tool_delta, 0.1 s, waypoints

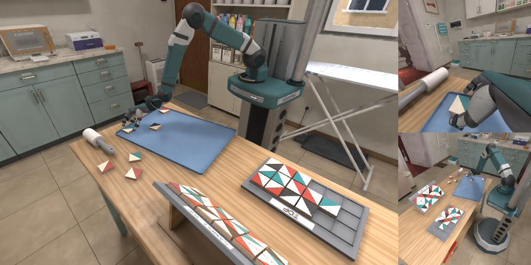R -349 523 796, -38 69 -62, -85 0 53, 39, tips 15 9 124, 15 84 126, 6 44 74. Base. Camera 554, 0 58 82, 100 1 0

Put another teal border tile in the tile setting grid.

R496489503500500500501t500500500i500500500m500500500 B500500500
